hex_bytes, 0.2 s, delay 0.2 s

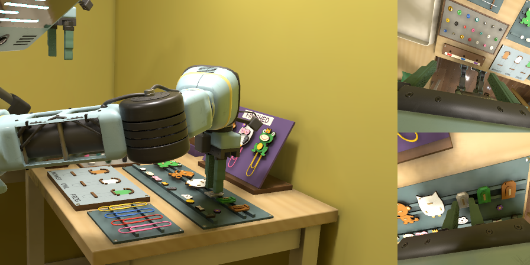R 50 323 1026, 0 100 1, 48 1 -88, 22. L -363 82 1339, 0 100 0, 57 0 -82, 110. Base. Camera 346, 1 20 98, 100 -5 0

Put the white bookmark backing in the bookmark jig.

8037FC818800800800CD7800800800800800800000800800800
